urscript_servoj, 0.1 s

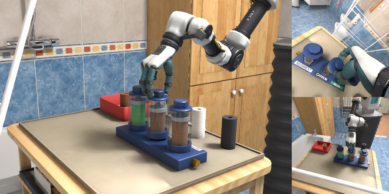R joints 22 22 96 10 -82 20, 537 -388 996, 1 1 -100, 94 -34 0, 48, tips 15 15 125, 23 79 125, 6 79 125, -10 40 66, -22 39 59. Torso joints 447. Base. Camera 1429 112 1244, -83 -50 -25, -52 85 0
servoj([0.3868, 0.3801, 1.6671, 0.1692, -1.4347, 0.3526])
rq_move(126)
set_thumb([0.015, 0.015, 0.125])
set_index([0.023, 0.079, 0.125])
set_middle([0.006, 0.079, 0.125])
set_ring([-0.010, 0.040, 0.066])
set_little([-0.022, 0.039, 0.059])
set_torso([0.447])
set_base([0.000, 0.000, 0.0000])

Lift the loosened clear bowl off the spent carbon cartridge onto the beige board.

servoj([0.4633, 0.2257, 1.5510, -0.2313, -1.5440, 0.7277])
rq_move(150)
set_thumb([0.015, 0.020, 0.124])
set_index([0.023, 0.074, 0.125])
set_middle([0.006, 0.074, 0.125])
set_little([-0.021, 0.039, 0.059])
